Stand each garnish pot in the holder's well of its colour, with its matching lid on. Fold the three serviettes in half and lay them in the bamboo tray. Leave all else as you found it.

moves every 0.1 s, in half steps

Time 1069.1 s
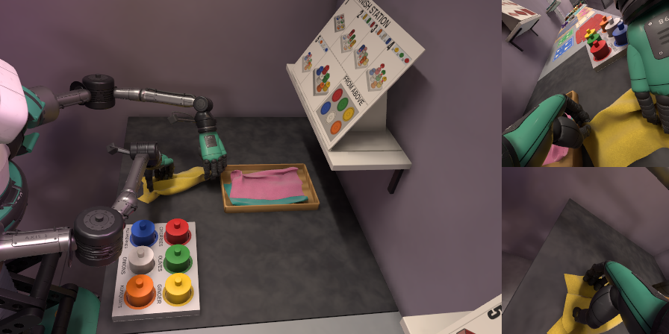C539 R444723493499600495516505599054t515515624i521585625m504583624r487580622l473582610e438666387 L484717498500600498464502593000t514455622i521444626m504444624r487448622l473446609e396670534

R501500494t500496500m500508501r500504500
R501500494t500495500i500507500m500508501r500505500l500505500
R501500494t500495500i500503500m500507501r500505500l500504500
R501502494t500495500i499499500m500508500r500505500l501502500
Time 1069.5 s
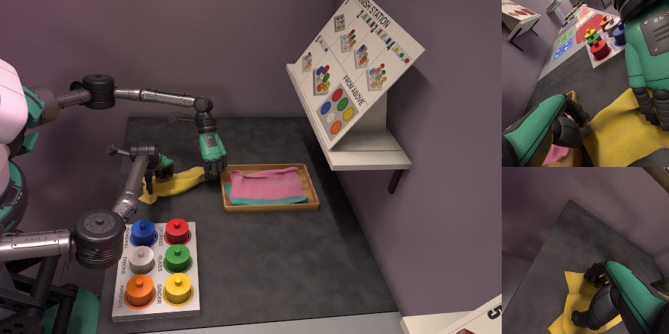C539 R444723491499600496516504599067t515509624i521592625m504590625r487586622l472588609e438666386 L484717498500600498464502593000t514455622i521444626m504444624r487448622l473446609e396670534

Ri500496500l501501500
R501502498500500500500t500498500m499505500
R501502498m499503501l500502500
Rm499501501
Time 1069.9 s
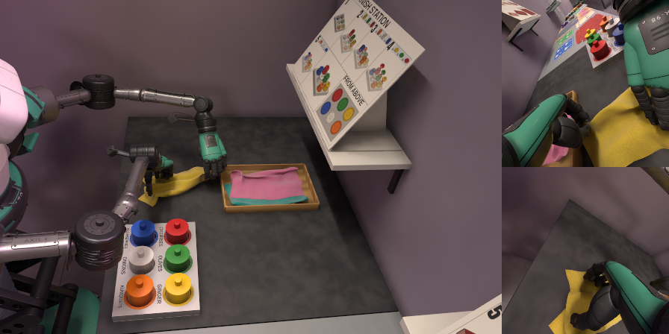C539 R444723491499600496515504599070t515506624i521589625m504593625r487588622l473590609e439666385 L484717498500600498464502593000t514455622i521444626m504444624r487448622l473446609e396670534

Rm499500501
Rm499499501
Rm499498501
Rm499497501
hold
R501504498501502498500m500496500
R501506498503502499500t500497500i500502501m500498500r500502500l499503499
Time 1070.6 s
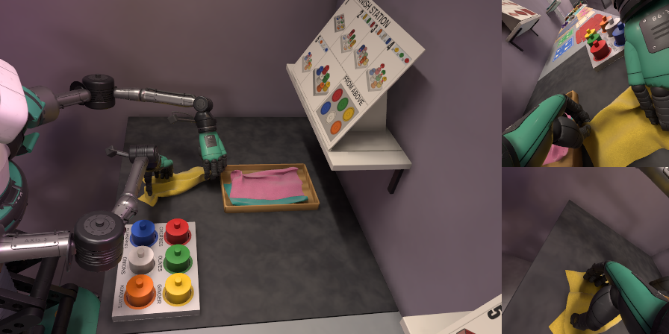C539 R444723491500600498516502599069t515506624i521589625m504591626r487589622l473589609e439666384 L484717498500600498464502593000t514455622i521444626m504444624r487448622l473446609e396670534

R501506494503500499500r500503500l499504499
Rt500498500
R501504491t500496500i500503500m499501500r500504500l500504498
R501504491t500497500
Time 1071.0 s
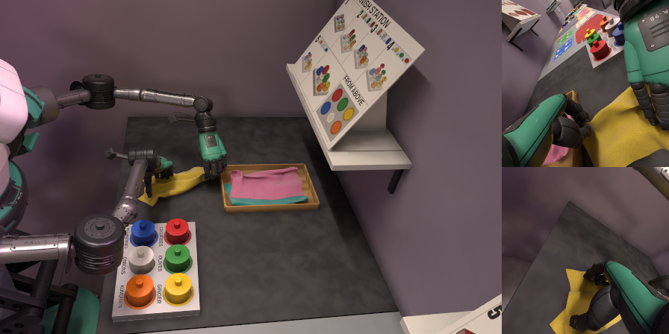C539 R444724490500600499515501599076t515502624i521592626m504594625r487593622l472593608e439667383 L484717498500600498464502593000t514455622i521444626m504444624r487448622l473446609e396670534

R501504491t500495500i500505500m499503500r500505500l500504498
R502504492t500497500i499503500m499501500r500502500l500503499
R502504492t500494500i499505500m499503500r500505500l500504499
R502504492i500502500r500503500
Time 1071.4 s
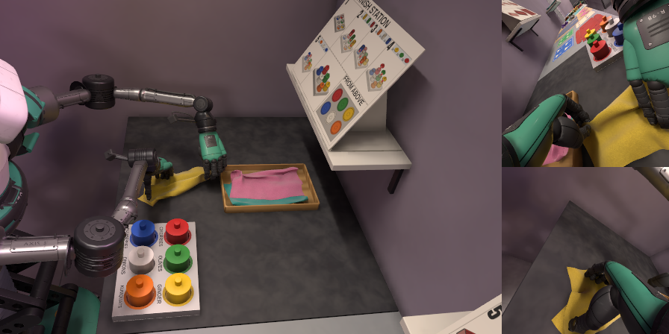C539 R444724489500600499515501599086t514497625i521597626m504599625r487597622l472598606e439667382 L484717498500600498464502593000t514455622i521444626m504444624r487448622l473446609e396670534

R502504492t501493499i500504499m499505500r500505500l500503498
R502504492
R502504492t501492498i500506499m499506500r500505500l499505497
R502504492t500495499i500504500
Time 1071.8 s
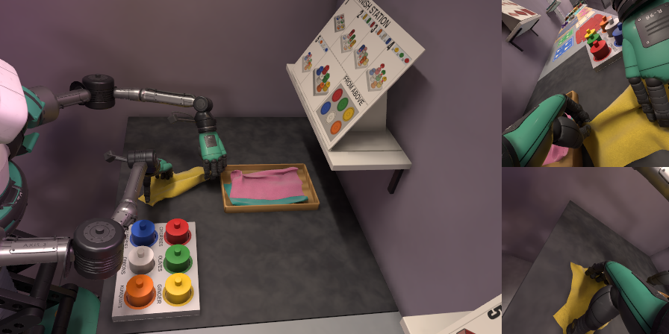C539 R444724488500600499515501599096t515489623i521603625m504603625r487602622l473598605e440667380 L484717498500600498464502593000t514455622i521444626m504444624r487448622l473446609e396670534

Rt500499500i500502500m499504501
Rt500502501m498503501
hold
R503504499m498502500
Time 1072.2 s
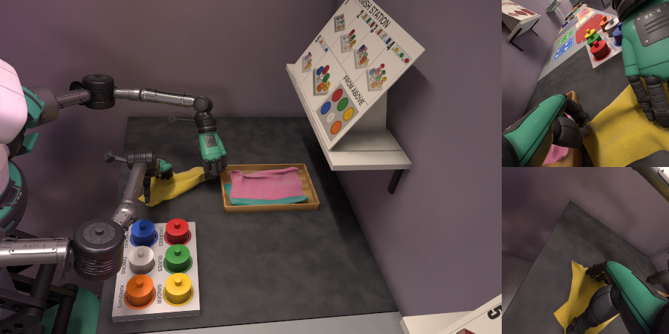C539 R444724487500600499515501599096t515490624i521604625m504605626r487604622l472599605e440667380 L484717498500600498464502593000t514455622i521444626m504444624r487448622l473446609e396670534

hold
Rm498501500
R501498498500498500500
R501488498502496501500t500501500i500499500m498500500l500503499
R499480497502496501500t500504501i500496501m500499500r500495500l499500500
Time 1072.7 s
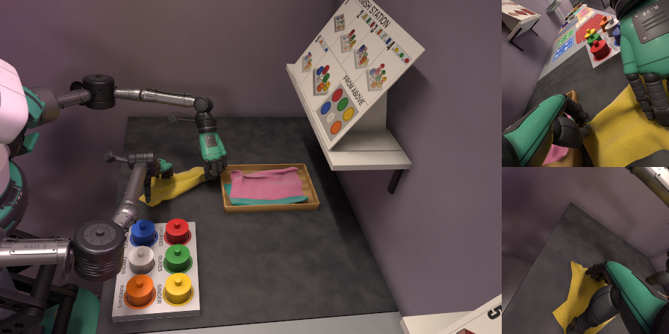C539 R445722487500600500513500599096t515491624i521603625m503605626r487604622l472601604e440667379 L484717498500600498464502593000t514455622i521444626m504444624r487448622l473446609e396670534

R499474497t500509502i500494502m501498500r500494500l500498501
R499474495t500515503i500492502m501496500
R500474493t500500499i500500499m501500500r500501500l500502499
R502478489t500498499i500500499m500496500r500499500l500499501
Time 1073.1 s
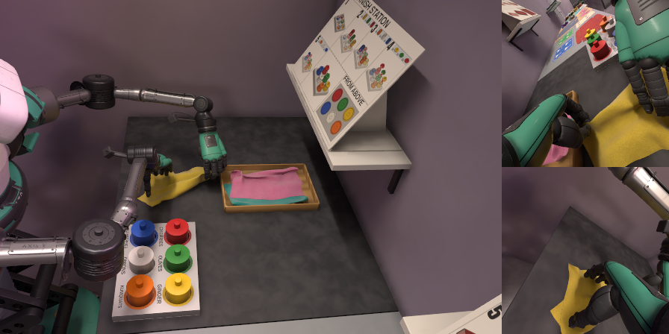C539 R444717486500600500513500599085t515500626i521597626m504603626r487599622l472600605e441664378 L484717498500600498464502593000t514455622i521444626m504444624r487448622l473446609e396670534

R506486487t500496498i500500499m500496500r500497500l500498501
R504492486t500502500i500496500
R504496486t500504500m500494500r500496500l500496502
R504500486t500504500i500496500r500496500l500496502
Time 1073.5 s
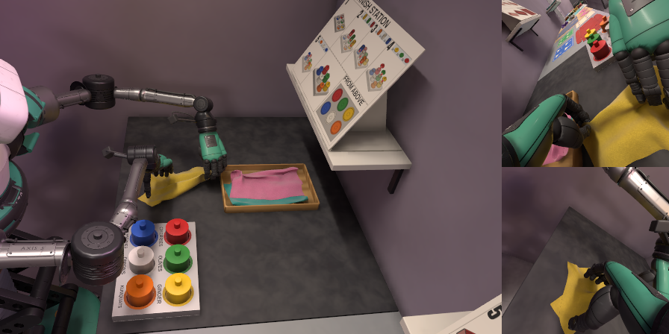C539 R445716483500600500513500599080t515500625i521594626m504596625r487595622l472595607e441663375 L484717498500600498464502593000t514455622i521444626m504444624r487448622l473446609e396670534

R504500486i500497500m500494500r500496500l500496502
R504500486t500503500i500497500m500495500r500496500l500496502
R504500486t500503500i500497500m500495500r500496500l500496501
R504500486t500503500i500497500m500495500r500496500l500495501
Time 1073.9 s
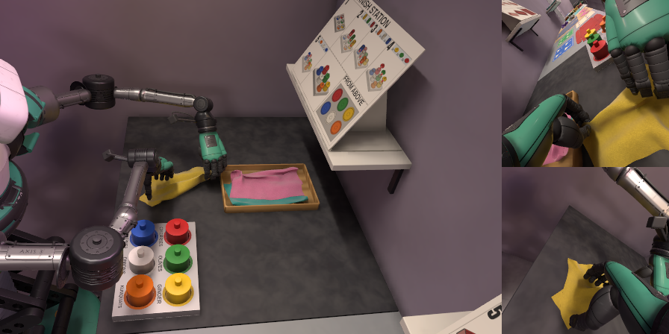C539 R446716480500600500513500599071t515504625i521590626m504590625r487589622l472589609e442663372 L484717498500600498464502593000t514455622i521444626m504444624r487448622l473446609e396670534

R503500488t500505500i500495500m500495500r500496500l500495500
R502500489t500503500m500495500r500496500l500496500
R501500491t500505500i500495500m500495500r500496500l500496500
R500502493t500508500i500496500m500495500r500495500l500496500
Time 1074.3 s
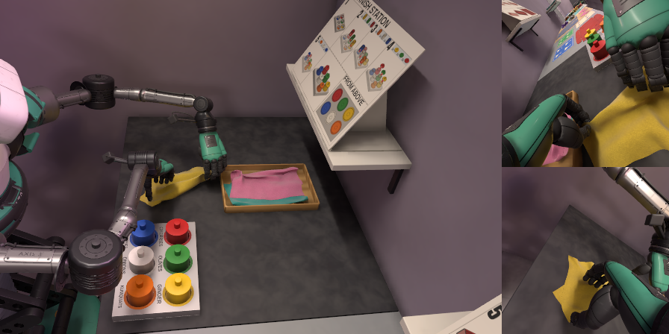C539 R447716478500600500513500599060t515509625i521584626m504584625r487585622l472583609e442664370 L484717498500600498464502593000t514455622i521444626m504444624r487448622l473446609e396670534

R500504496t500505500i500495500m500495500r500495500l500495500
R500506496t500503500i500496500m500495500r500495500l500496500
R500506496t500503500i500496500m500495500r500495500
R499506497t500504500i500495500m500496500r500496500
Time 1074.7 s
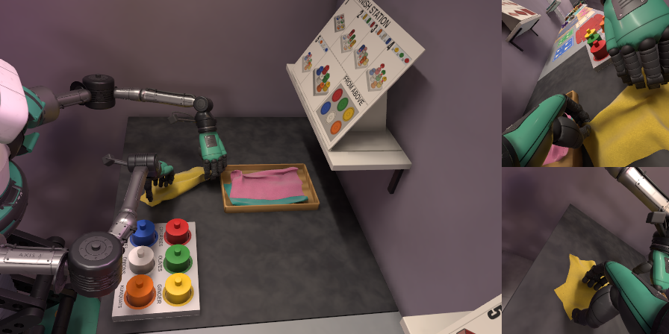C539 R447717477500600500513500599049t515514625i521579626m504578626r487578622l472579609e442664369 L484717498500600498464502593000t514455622i521444626m504444624r487448622l473446609e396670534

R500506500
R500504500
R500502500t500507499i500496499m500498499
Rt499501500i500499500m500500499
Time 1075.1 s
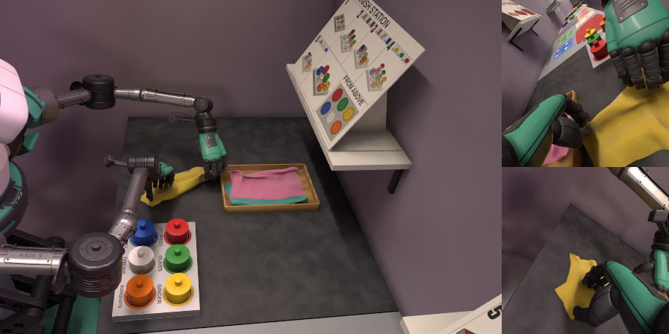C539 R447718477500600500513500599040t515519624i521574625m504575625r487577622l472579609e442664369 L484717498500600498464502593000t514455622i521444626m504444624r487448622l473446609e396670534

Rm500501500
Rm500501500
R501506498t500499500i500501500
R502514497
R502520497
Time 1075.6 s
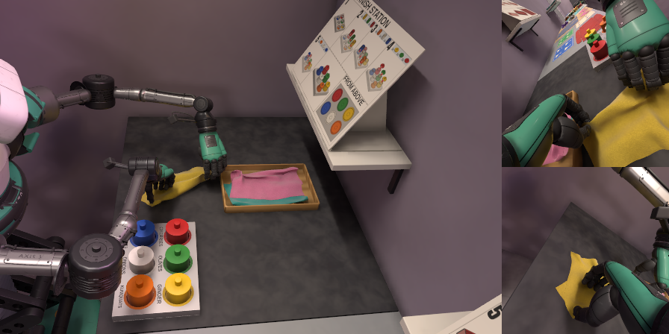C539 R447720477500600500513500599043t515518625i521576626m504576625r487577622l472579609e442665369 L484717498500600498464502593000t514455622i521444626m504444624r487448622l473446609e396670534

R502518497
R501516498
R500512500
R500510500
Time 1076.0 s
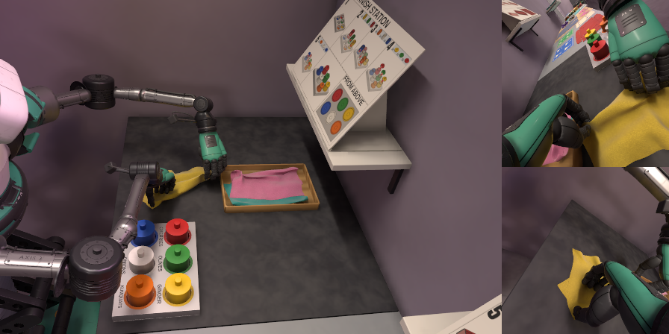C539 R447723477500600500513500599043t515518625i521576626m504576625r487577622l472579609e442667368 L484717498500600498464502593000t514455622i521444626m504444624r487448622l473446609e396670534

R498506499t500502500i500498500m500499501r500498500l500498500
R498504499t500506499i500497499r500494500l500494500
R499504502t501513498i500493499m500498500
R501504503t502520496i500490499m500495499r500495500l500495500
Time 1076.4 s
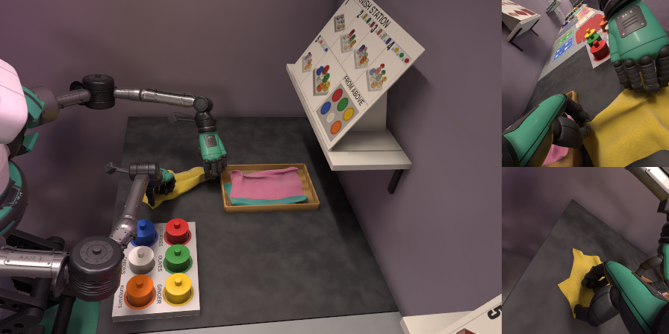C539 R447724477500600500513500599034t515524624i521571625m504575625r487571622l472573609e442667369 L484717498500600498464502593000t514455622i521444626m504444624r487448622l473446609e396670534

R501504503t502520495i500491498m500494498
R501504503t501515496i500492498m500494499r500496500l500496500
Ri500494499m500494499r500496500l500496500
R499502502t500504500m500495500r500496500l500496500
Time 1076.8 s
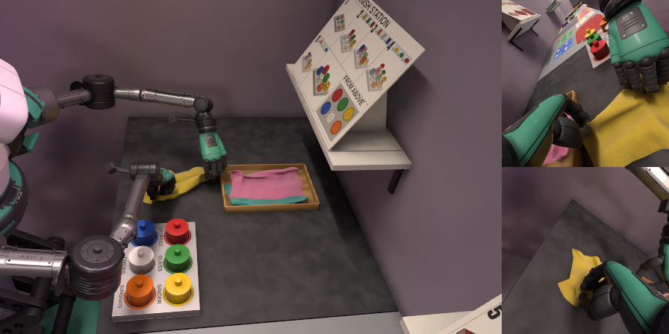C539 R448724477500600500512500599008t516542619i521561623m504569624r487567622l472569609e441667369 L484717498500600498464502593000t514455622i521444626m504444624r487448622l473446609e396670534

R499502502t500503500i500496500m500495500r500496500l501497500
R499502502t500503500m500495500r500496500l501496500
R499504502t500502500i500497500r500496500l500496500
Rt500499501i500499500l500496500
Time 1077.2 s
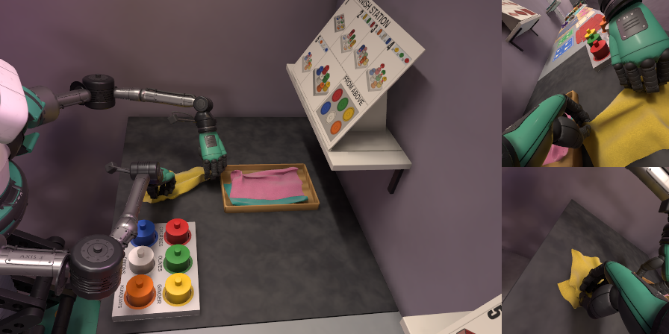C539 R448724478500600501513499599003t516543620i521559623m504564624r487562622l472564609e441667370 L484717498500600498464502593000t514455622i521444626m504444624r487448622l473446609e396670534

R500502500t500496502i500500501r500497500l500497500
Rt500494502i500501501m500499501
Rt500494502i500502501m500500501r500498499l500498500
Rt499494502m500500501r500498499
